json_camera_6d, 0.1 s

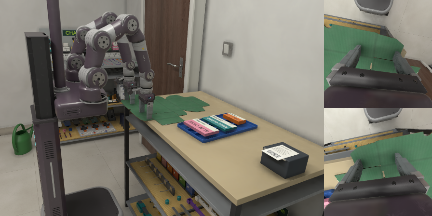R -91 31 1462, -5 93 37, -45 -35 82, 90. L -204 -50 1666, -2 96 29, -45 -27 85, 90. Base. Camera 544, 4 -94 -34
{"right": {"position": [-0.091, 0.031, 1.462], "rotation": [-0.889, 0.125, -0.440, -0.454, -0.349, 0.820], "gripper": 0.090}, "left": {"position": [-0.204, -0.050, 1.666], "rotation": [-0.895, 0.117, -0.431, -0.447, -0.269, 0.853], "gripper": 0.090}, "base": [0.000, 0.000, 0.000]}

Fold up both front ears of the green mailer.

{"right": {"position": [-0.083, 0.025, 1.447], "rotation": [-0.890, 0.127, -0.438, -0.452, -0.378, 0.808], "gripper": 0.090}, "left": {"position": [-0.210, -0.065, 1.678], "rotation": [-0.894, 0.116, -0.432, -0.447, -0.256, 0.857], "gripper": 0.091}, "base": [0.000, 0.000, 0.001]}
